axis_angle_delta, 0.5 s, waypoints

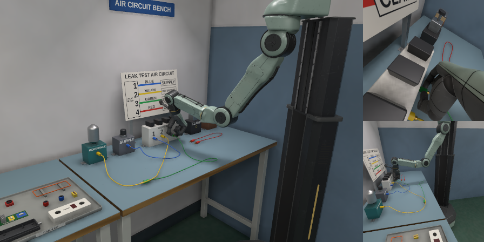R 460 -449 859, 34 9 -94, -80 -50 -34, 0, tips 21 43 127, 25 68 130, 8 54 75, -13 51 67. Base. Camera 616 1113 1413, -13 -95 -28, -99 12 3

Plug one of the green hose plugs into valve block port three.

position: 1.7 -1.4 0.5; rotation: -0.69 -0.60 0.41 0.2; gripper: 0.1; thumb: 0.6 2.7 -1.7; index: 0.6 -2.6 -1.9; middle: 0.0 -0.1 0.1; ring: 0.0 -0.1 0.1
base: 0.0 0.0 0.0
